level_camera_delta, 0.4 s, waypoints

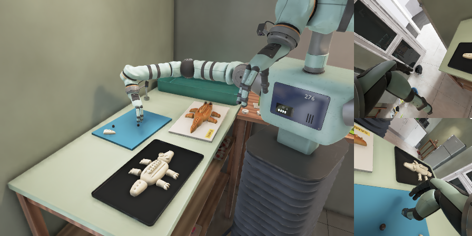R -166 529 983, 0 100 -1, 32 -1 -95, 32, tips 12 17 104, 18 62 105, 3 62 105. L 177 207 502, 0 100 0, 74 0 67, 81, tips 13 10 103, 18 -89 104, 3 -90 105. Base. Camera 1474, 1 47 88, 100 -2 0

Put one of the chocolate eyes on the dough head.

R486513549501513500499t500500500i500500500m500500500 L500500500 B500500500
